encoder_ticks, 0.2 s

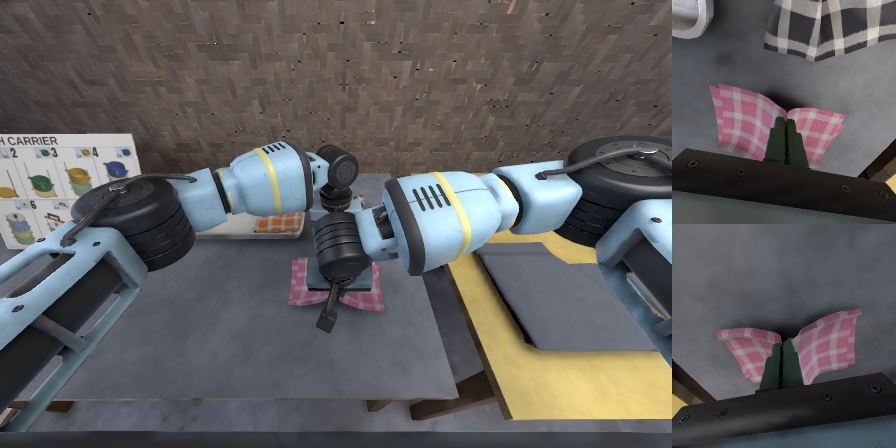R joints 122 14 -106 111 78 -76 100, 428 -6 864, 19 0 -98, 0 100 0, 2. L joints 112 4 -93 63 95 -89 -121, 550 0 865, -15 0 -99, 1 -100 0, 2. Torso joints 399. Base. Head 0 46. Camera 197 0 1305, 70 0 -72, 0 -100 0
3440,2204,841,3315,2932,1181,3188,2,3325,2097,993,2762,3124,1031,667,2,399,0,0,2048,2049,2569

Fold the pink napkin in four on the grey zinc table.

3451,2207,853,3319,2948,1172,3184,0,3344,2098,984,2767,3144,1030,670,0,400,0,0,2048,2048,2569
